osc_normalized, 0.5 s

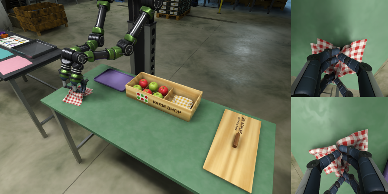R 717 -56 58, -5 0 -100, -100 0 5, 0, tips 0 -5 142, 12 7 144, -12 7 144. L 714 35 59, -7 -6 -100, 99 12 -7, 0, tips 0 4 141, 12 -8 144, -12 -8 145. Base. Camera 1263 894 772, -65 -41 -64, -53 85 0

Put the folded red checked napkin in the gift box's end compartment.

[-0.022, 0.001, 0.212, 0.002, -0.014, 0.000, 1.00, 0.000, 0.000, 0.000, 0.000, 0.000, 0.000, 0.000, 0.000, 0.000, -0.006, 0.008, 0.214, 0.024, -0.038, -0.075, 1.00, 0.000, 0.000, 0.000, 0.000, 0.000, 0.000, 0.000, 0.000, 0.000, 0.000, 0.000, 0.000]
